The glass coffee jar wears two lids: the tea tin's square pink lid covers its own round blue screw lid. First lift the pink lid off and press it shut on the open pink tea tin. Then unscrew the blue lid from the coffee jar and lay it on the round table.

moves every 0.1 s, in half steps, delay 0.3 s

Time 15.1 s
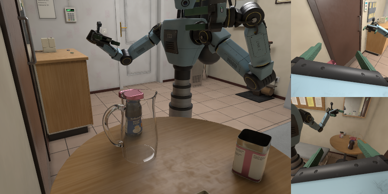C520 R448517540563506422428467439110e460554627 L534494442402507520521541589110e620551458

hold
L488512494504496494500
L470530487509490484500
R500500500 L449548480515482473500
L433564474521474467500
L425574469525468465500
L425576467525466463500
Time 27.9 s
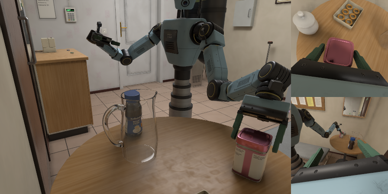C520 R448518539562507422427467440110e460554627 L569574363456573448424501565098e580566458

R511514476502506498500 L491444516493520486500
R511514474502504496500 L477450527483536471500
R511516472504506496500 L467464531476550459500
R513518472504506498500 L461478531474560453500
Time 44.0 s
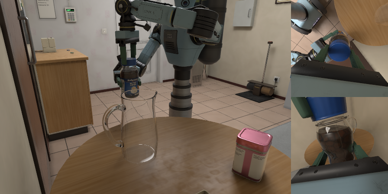C520 R481557457527510404404500472073e485566581 L479535461501600499463500407064e549496441

L498494500500396502500
L498494500500396502500e506490500
L500494500500398504500
L500494500500398504500
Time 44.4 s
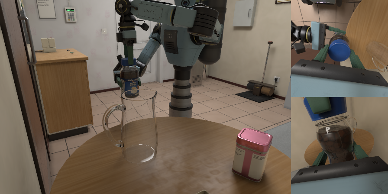C520 R481557457527510404404500472073e485566581 L479535461501600500539499408064e549495442

L498494500500398502500
L498494500500398502500e506490500
L498494500498398502500
L500494500498398502500
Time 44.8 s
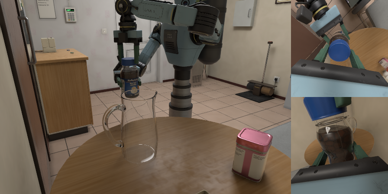C520 R481557457528510404404500472073e485566581 L480535461501600500592499461064e550494442

L500494500498398502500e508490500
L500494500498400502500
L500494500500418502500
L500496500500442502500
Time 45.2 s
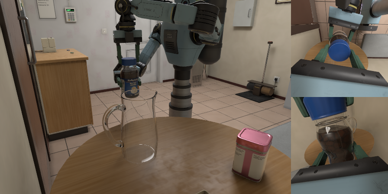C520 R481557457528510404404500472073e485566581 L479535461501600500593499537064e550493442

L502494500500468500500
L502488502
hold
L500498500
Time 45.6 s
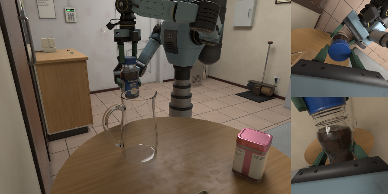C520 R481557457527511404404500472073e485566581 L479534461499600500560500580064e551491442

L500500500
hold
L500496502
L502474500
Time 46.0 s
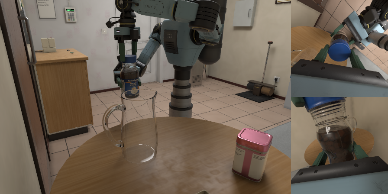C520 R481557457527510404404500472073e485566581 L479532461500600500559500581064e551490442

L508454496500506500500
L537456477500530500500e536486491
L568474455500558500500e565498478
L586492445500574500500e581512473
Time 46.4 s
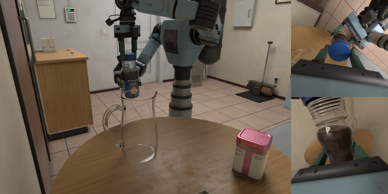C520 R481557457527510404404500472073e485566581 L480529461500600500559500580064e550489442

L586510445500578498500
L574540451500580498500
L563568460500582500500
L549588470500580500500
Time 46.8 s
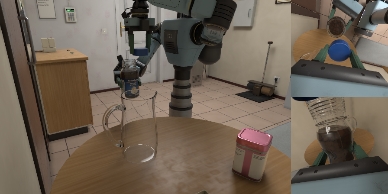C520 R481557457527510404404500472073e485566581 L494524451499600500588501547064e563489438

L537596477500580500500
L531600479500582500500e544536496
L531600479500582500500e540526501
L531602479498580500500
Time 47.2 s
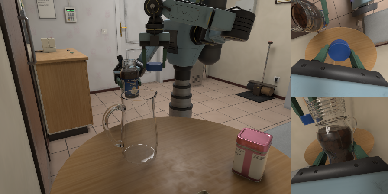C520 R481557457527510404404500472073e485566581 L507540443500600500599500488064e578498434

L531600479500580500500
L533598481500580500500
L533598481500578502500
L525590483500566502500
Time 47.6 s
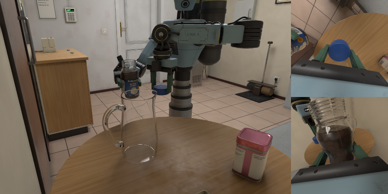C520 R481557457527510404404500472073e485567581 L514562438500600500574500432064e587506434

L520580487500550500500
L512566494498528500500
L504556498
L500542498e486502499
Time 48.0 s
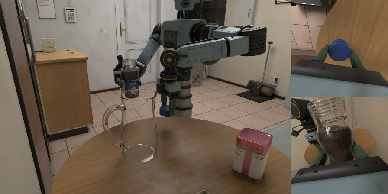C520 R481557457527510404404500472073e485567581 L520583434500600500529500404064e593511435

L500528500e486498499
Le496502500
L500502500
hold
